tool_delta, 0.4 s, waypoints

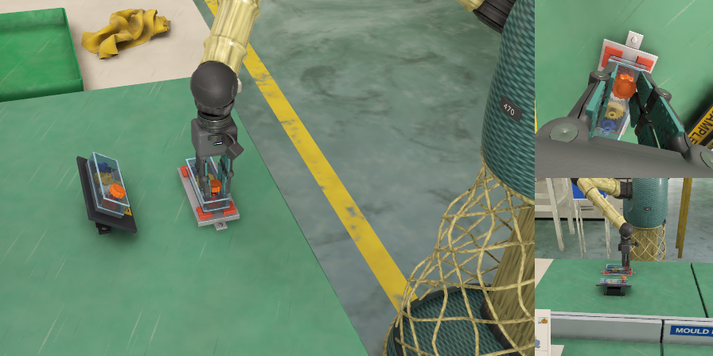R -71 880 1068, -1 100 1, -94 0 -33, 27. Base. Camera 961, 3 63 78, 100 -4 0

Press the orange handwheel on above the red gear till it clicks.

R499501506500500501484 B500500500
